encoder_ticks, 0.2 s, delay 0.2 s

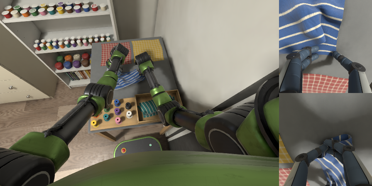R joints -11 20 79 -14 -61 -158, 647 -132 15, -1 0 -100, -99 14 1, 0, tips 0 -4 142, 12 5 145, -12 7 143. L joints -21 44 40 -37 -97 -71, 665 64 18, 0 -1 -100, 3 100 -1, 35, tips 0 27 145, 12 -25 147, -12 -25 147. Torso joints 603. Base. Camera 96 -12 808, 43 -8 -90, -18 -98 0
1921,2271,2950,1893,1350,247,0,0,-4,142,12,5,145,-12,7,143,1806,2544,2503,1622,946,1244,35,0,27,145,12,-25,147,-12,-25,147,603,0,0,2048

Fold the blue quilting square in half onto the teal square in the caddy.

1922,2273,2944,1894,1353,247,0,0,19,127,12,-16,134,-12,-9,136,1806,2555,2470,1623,964,1258,34,0,27,145,12,-25,147,-12,-25,147,603,0,0,2048
